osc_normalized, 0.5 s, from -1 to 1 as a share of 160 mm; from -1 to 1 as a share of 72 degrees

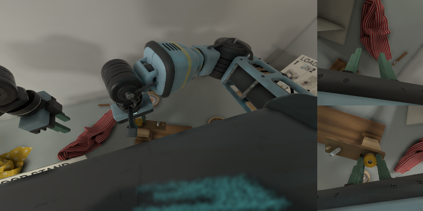R 331 7 209, 1 -1 -100, -13 99 -1, 27. L 390 267 217, 1 0 -100, 99 16 0, 38. Base. Head -16 57. Camera 150 -19 579, 52 -15 -84, -28 -96 0

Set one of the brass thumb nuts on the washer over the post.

[-0.002, 0.001, -0.001, 0.008, -0.011, -0.805, 0.74, 0.000, 0.000, 0.000, 0.000, 0.000, 0.000, 0.30, 0.000, 0.000, 0.000, 0.000, 0.000]
